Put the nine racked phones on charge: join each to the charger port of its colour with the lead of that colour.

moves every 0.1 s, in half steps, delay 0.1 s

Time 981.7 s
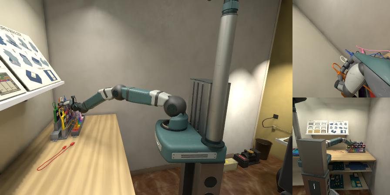C512 R334573519402504482482497598001t518535606i518557608m507545563e462539464

R500502500
hold
R499504498
R499506498
R497508499
hold
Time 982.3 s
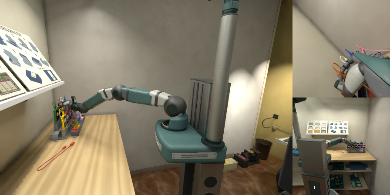C512 R334573519402504482482497598001t518535606i518557608m507545563e462539464

R500506500
R500506500
hold
hold
hold
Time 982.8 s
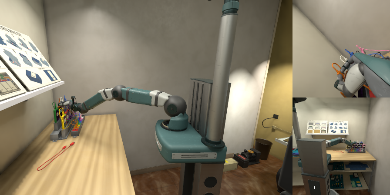C512 R334573519402504482482497598001t518535606i518557608m507545563e462540464

hold
R499508498t500509496i502491495
R497510499502500499500
R497512499
R498512501501500497500
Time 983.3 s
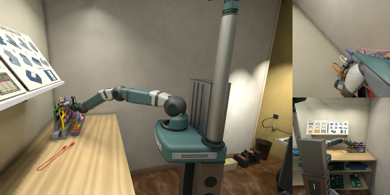C512 R333573519402504482482496598001t519535606i519557608m507545563e462540464

R500512500t500510495
hold
hold
R498512501
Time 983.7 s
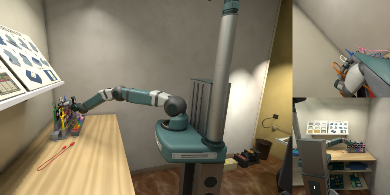C512 R333573519402504482482495598000t519535606i519557608m507545563e462540464

R496512501
R496512499
hold
R499510498
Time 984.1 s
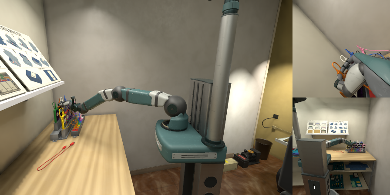C512 R333574519402504482482495598000t519535606i519557608m507545563e462541464

hold
hold
hold
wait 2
R498514501
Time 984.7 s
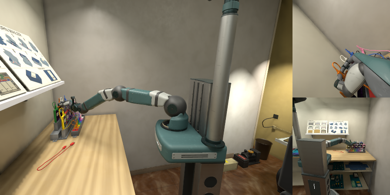C512 R333574519402505482482495598000t519535606i519557608m507545563e462540464

R496516499502500499500
R494516500
R494518500
hold
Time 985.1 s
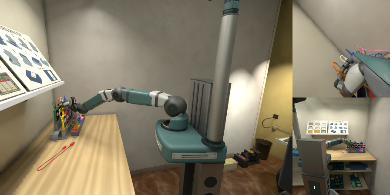C512 R333574519402504482482494598000t520536606i519557608m507545563e462542464

hold
R498516501
hold
R496516499
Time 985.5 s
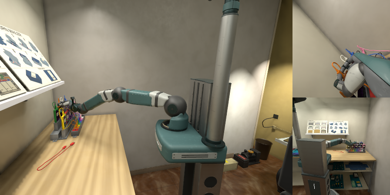C512 R333574519402505482482494598000t520536606i519557608m507545563e462542464

hold
hold
hold
hold
hold
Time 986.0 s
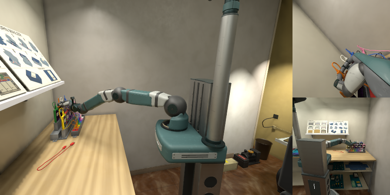C512 R333574519402505482482494598000t520536606i519557608m507545563e462543464

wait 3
R497518499499500498500t499511495i502489494
R497522499501500497500t499512494
R497522499501500497500i501488493
R498520501501500497500
R498520501
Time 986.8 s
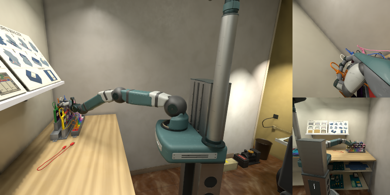C512 R333574519402506482482493598000t521536605i521557608m507545563e462543464

hold
R497520499
R496520501
hold
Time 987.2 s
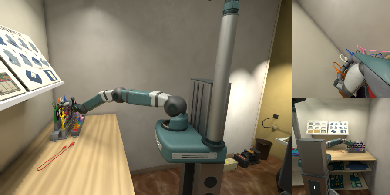C512 R333575519402506482482492598000t521536605i519557608m507545563e462543464

R495520497
R497520497
R497520499
hold
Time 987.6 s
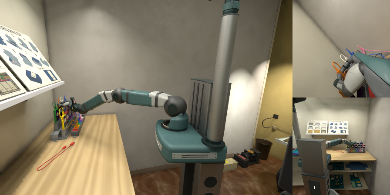C512 R333575519402506482482492598000t521536605i519557608m507545563e462543464

hold
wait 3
R497522499501500497500t499515492i503485491
R497526499503500497500t499516491i503484490
R495528497503500497500
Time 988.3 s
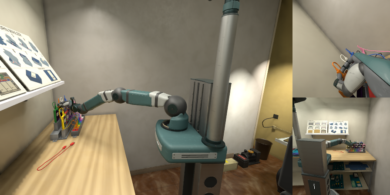C512 R333575519402507482482491598000t521536605i519557608m507545563e462544464

R495530497
R497530497501500496500
R497528499
hold
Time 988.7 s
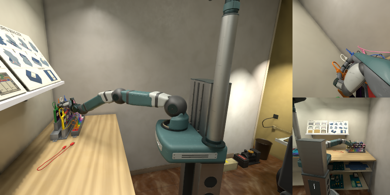C512 R333575519402508483482489598000t523537605i519557608m507545563e462544464

R496526501
R494526500
R493526498
R495526497
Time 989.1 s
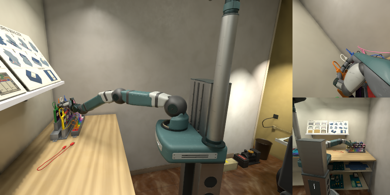C512 R332575519402508483482489598000t523537605i519557608m507545563e462545464

hold
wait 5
Rt498520488i504480486
Rt498521487i504479485
hold
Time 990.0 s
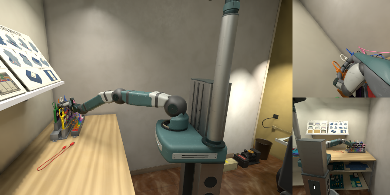C512 R332575519402508483482489598000t523537605i519557608m507545563e462545464

hold
R497524497
hold
hold
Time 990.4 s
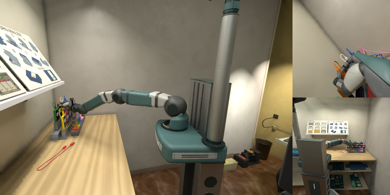C512 R332576519402509483482489598000t523538605i518557608m507545563e462544464

R497528497499500498500
R495530497501500497500
R495532497503500497500
R495534497
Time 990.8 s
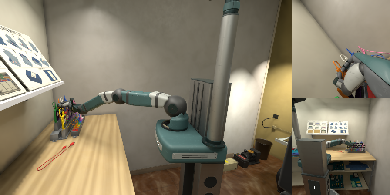C512 R332576519402509483482487597000t524539604i518557608m507545563e462545464

R495534497
R495534497499500496500
hold
hold
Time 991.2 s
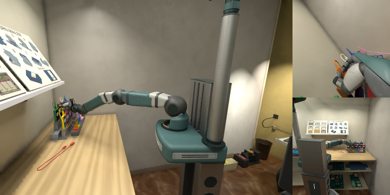C512 R332576519402510483482486597000t525539604i518557608m507545563e462546464

R495532497501500497500
R495532497505500494500
R494532495506500494500t496517489
R494532495508500493500
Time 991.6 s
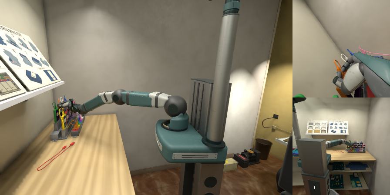C512 R332576519402512483481483597000t526539604i518557608m507545563e462546464

R494532495508500493500i505479486
R496532495506500494500
hold
hold
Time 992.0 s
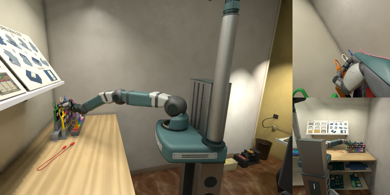C512 R332577519403516484481478596000t526540604i518557608m507545563e462545464

R497532497499500498500
R495532497
hold
R494532495
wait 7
R497524497t494514492i504482488
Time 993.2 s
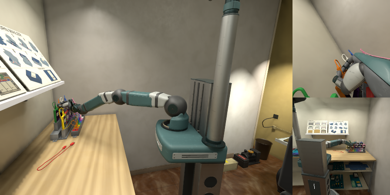C512 R332577519403516484481478596000t527540603i518557608m507545563e462546464

R497516499t493505498i502490494m500499505
R498508501t492495503i500501499m499501507
R500502500t491491504i499505499m499499510
R500502500t491491503m500498506
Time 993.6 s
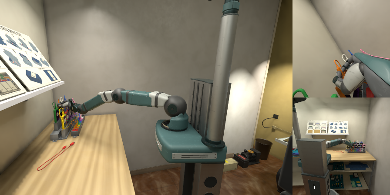C512 R332576519403517484481478596000t524537605i518559608m506544568e462543464

R500502500498500501500t493491502i500504499m500499506
R500500500489500504500t492493500i500502500m500501505
R500498500477500505500t492495500i500500501
R502492499473500506500t493496500
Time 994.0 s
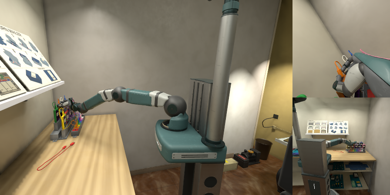C512 R332575520402514483481484597008t518531606i518564607m506543576e462541464

R504490499475500506500i500499500
R502492499487500504500t499499500
R500496500496500501500t503503500m500500499
R500500500t505503500
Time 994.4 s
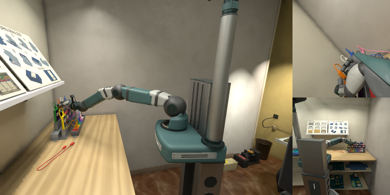C512 R333573519402509482482498598011t513528607i518563608m506544577e462538464

Rt504503500
Rm500500499
Rm500500499
Rm500500498
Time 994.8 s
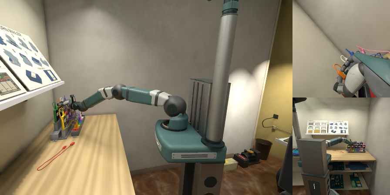C512 R333573519402509482482498598008t517531607i518563608m506544576e462538464

hold
hold
R499500503496500499500
R497502505489500499500
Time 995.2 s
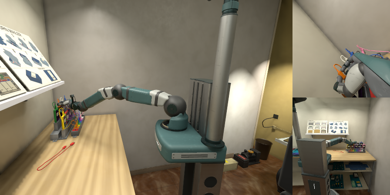C512 R333573520402509482482499598007t518531607i518563608m506544574e462538464

R497502503487500498500
R496502499487500498500
R495500497491500499500m500499500
hold
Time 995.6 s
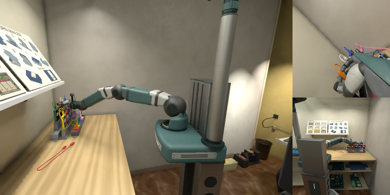C512 R332573520402508482482507598007t518531607i518563608m506544574e462538464

hold
hold
Rm500500501
R500500500
Rm500501501
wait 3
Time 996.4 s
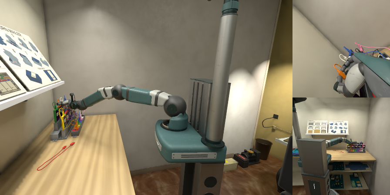C512 R332573520402508482482508598007t518531607i518563608m506544575e462538464

R497502499t500505500i500495500
hold
Ri501495500
Rt500499500i500499500
Rt500500498i500497498m500500499
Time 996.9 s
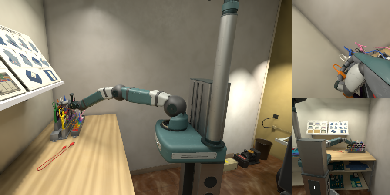C512 R331573520402508482482508598002t518535607i518559608m506544575e462539464

Rt501503497i501495497m500500497
Rt501504497i501494497
Rm500500497
Rt500504499m500500497
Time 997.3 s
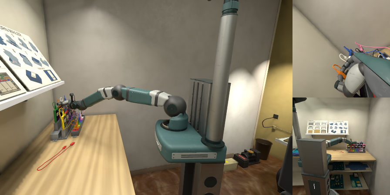C512 R331573520402509482482508598001t518534605i519557607m506544572e462539464

Rm500500497
Rm500500497
Rm500500497
hold
Rt501505498m500500497
hold
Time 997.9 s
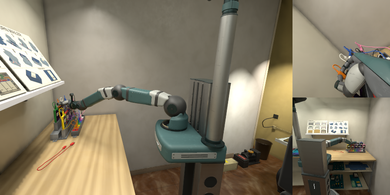C512 R331573520402508482482508598001t518534606i519557607m506544567e462539464

Rt501506498i501494498m500500497
R502500499505500503500t501508496i502492496m500501498
R506500498510500505500m500501498
R506500498511500507500t500509496
R506502498510500505500
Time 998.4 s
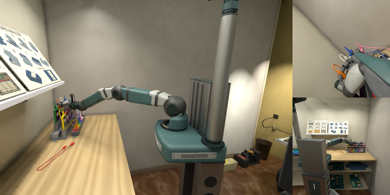C512 R332573519402507482482504598001t518535606i519557607m506545564e462539464

R501510497509500503500
R499514498
R499514498502500499500
R500512500
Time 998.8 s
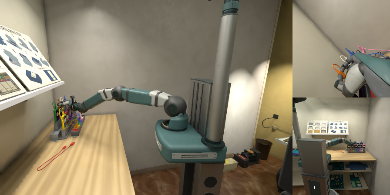C512 R333573519402505482482497598001t518535606i520557607m506545563e462540464

hold
hold
hold
R501514502499500504500t501511494i501489494
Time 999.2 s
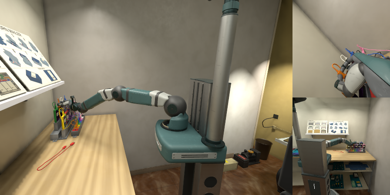C512 R333573519402506482482497598001t518535606i520557607m506545563e462540464

R503516501499500509500t501512494
R504516501
hold
hold
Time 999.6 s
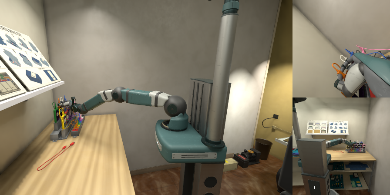C512 R333574519402501482482496598000t519536606i520557607m506545563e462542464

R499512503
R496512501
hold
hold
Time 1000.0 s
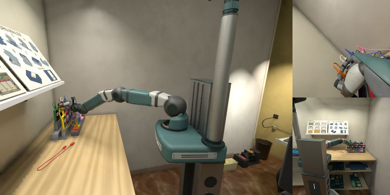C512 R333574519402502482482496598000t520536606i520557608m506545563e462542464

R500512500
hold
hold
hold
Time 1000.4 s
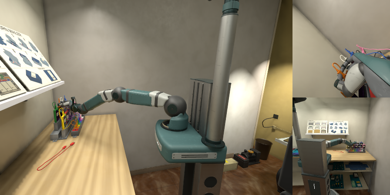C512 R333574519402501482482496598000t519536606i520557608m506545563e462542464

hold
hold
Rt501517490i502484490
Rt501519488i502482488
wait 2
R500516500
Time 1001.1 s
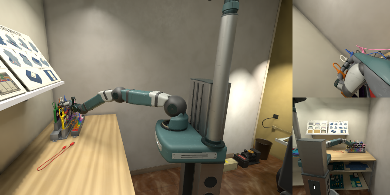C512 R333573519402501482482496598000t520537605i519557607m506545563e462542464

R499520498501500497500
R497524499503500497500
R497526499503500497500
R497528499503500497500
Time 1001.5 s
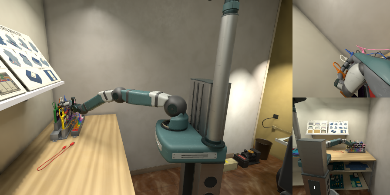C512 R333574519402502482482494598000t521537605i519557607m506545563e462544464

R497528499503500495500
hold
R497524499499500498500
hold
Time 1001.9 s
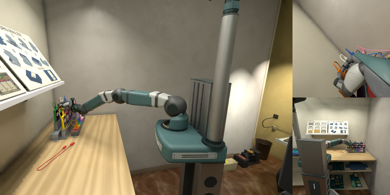C512 R333575519402504482482492598000t522537605i519557607m506545563e462544464

R497524499
hold
hold
R497526499499500498500t499519489i504480487
R496528499501500497500i504480486
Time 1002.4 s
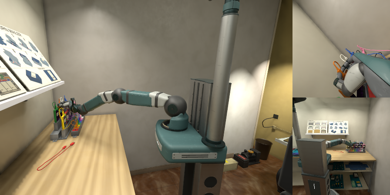C512 R333575519402504482482492598000t522537604i519557607m506545563e462545464

R495530497503500495500t499519488
R495532497
R495532497501500496500i505479486
R494534495501500496500
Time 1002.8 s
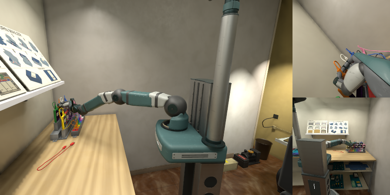C512 R332575519402505482482490598000t524539604i518557608m506545563e462546464

R495530497501500497500
hold
hold
R497518499
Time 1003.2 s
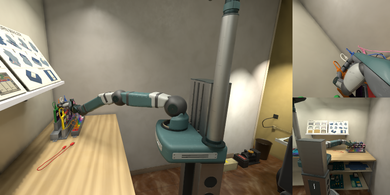C512 R332576519402507482482488598000t525539604i518557608m506545563e462547464

R499508498
R500500500
R500496500t499518489
R498496501t498513493i503485490m500500502
